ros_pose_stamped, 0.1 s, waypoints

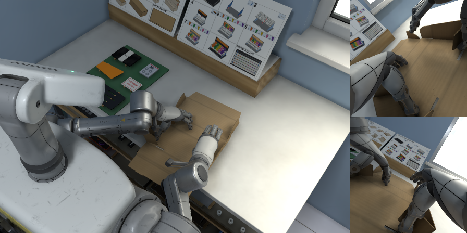R 559 -61 832, 48 22 -85, 87 4 50, 104, tips 8 -21 127, 25 123 129, 7 124 129, -11 124 125. L 575 74 791, -2 -6 -100, -89 46 -1, 104, tips 8 18 128, 25 -119 130, 6 -124 128, -12 -124 125. Base. Camera -95 -352 1854, 54 34 -77, 55 -84 1
right_pose: {position: {x: 0.5592, y: -0.0607, z: 0.8316}, orientation: {x: 0.647, y: 0.712, z: 0.250, w: 0.108}}
right_gripper: {position: 0.1037}
right_thumb: {thumb_x: 0.0076, thumb_y: -0.0207, thumb_z: 0.1266}
right_index: {index_x: 0.0247, index_y: 0.1226, index_z: 0.1290}
right_middle: {middle_x: 0.0069, middle_y: 0.1236, middle_z: 0.1294}
right_ring: {ring_x: -0.0110, ring_y: 0.1240, ring_z: 0.1254}
left_pose: {position: {x: 0.5745, y: 0.0741, z: 0.7914}, orientation: {x: 0.518, y: -0.855, z: 0.019, w: 0.024}}
left_gripper: {position: 0.1037}
left_thumb: {thumb_x: 0.0079, thumb_y: 0.0180, thumb_z: 0.1283}
left_index: {index_x: 0.0247, index_y: -0.1189, index_z: 0.1303}
left_middle: {middle_x: 0.0065, middle_y: -0.1237, middle_z: 0.1282}
left_ring: {ring_x: -0.0116, ring_y: -0.1239, ring_z: 0.1251}
base: {forward: 0.0000, left: 0.0000, turn_left: 0.000}

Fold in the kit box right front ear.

right_pose: {position: {x: 0.5945, y: -0.0827, z: 0.8313}, orientation: {x: 0.635, y: 0.726, z: 0.209, w: 0.158}}
right_thumb: {thumb_x: 0.0076, thumb_y: -0.0206, thumb_z: 0.1276}
right_middle: {middle_x: 0.0070, middle_y: 0.1237, middle_z: 0.1294}
left_pose: {position: {x: 0.5742, y: 0.0740, z: 0.7885}, orientation: {x: 0.517, y: -0.855, z: 0.011, w: 0.029}}
left_thumb: {thumb_x: 0.0069, thumb_y: 0.0182, thumb_z: 0.1281}
left_index: {index_x: 0.0246, index_y: -0.1214, index_z: 0.1291}
left_middle: {middle_x: 0.0065, middle_y: -0.1227, middle_z: 0.1292}
left_ring: {ring_x: -0.0110, ring_y: -0.1230, ring_z: 0.1253}
base: {forward: 0.0000, left: -0.0001, turn_left: -0.001}
